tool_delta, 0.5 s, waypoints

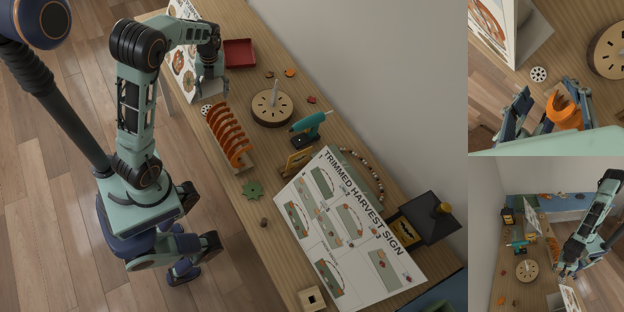R -81 934 799, 1 100 1, 100 -1 -1, 83. Base. Camera 1061, 0 87 49, 100 0 0

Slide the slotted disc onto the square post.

R499474558501500491501 B500500500
